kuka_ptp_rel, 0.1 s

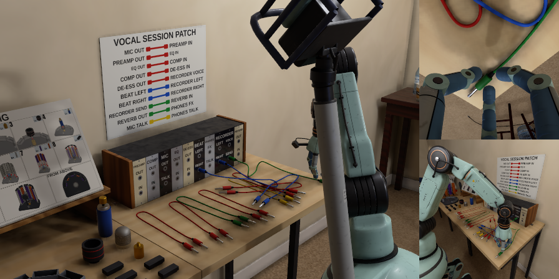R joints 47 16 109 11 47 24, 298 -326 39, -1 0 -100, 21 -98 0, 22, tips 0 -19 147, 16 10 146, -16 9 146. Torso joints 131. Base. Camera -597 1187 782, 65 -68 -33, -72 -69 0

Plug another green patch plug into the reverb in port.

PTP_REL {A1 0.15, A2 -0.05, A3 0.06, A4 0.34, A5 0.07, A6 -0.24}
GRIP(22.0)
